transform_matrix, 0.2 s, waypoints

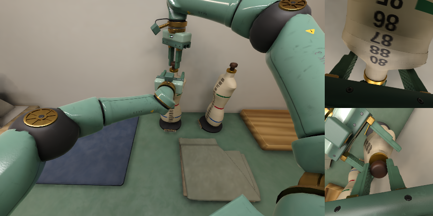R 593 -280 379, 0 1 -100, 97 26 0, 28. L 600 -286 329, 79 -62 2, 62 79 0, 73. Base. Camera 140 -32 582, 69 -29 -66, -39 -92 0
right matrix: -0.261 0.965 -0.001 0.593 0.965 0.261 0.012 -0.280 0.012 0.002 -1.000 0.379; gripper: 0.028
left matrix: 0.018 0.618 0.786 0.600 -0.017 0.786 -0.618 -0.286 -1.000 -0.002 0.025 0.329; gripper: 0.073
base: 0.000 0.000 0.000

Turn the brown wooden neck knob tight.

right matrix: -0.250 0.968 0.000 0.596 0.968 0.250 0.011 -0.283 0.011 0.003 -1.000 0.378; gripper: 0.020
left matrix: 0.002 0.621 0.784 0.600 0.007 0.784 -0.621 -0.286 -1.000 0.007 -0.003 0.315; gripper: 0.072
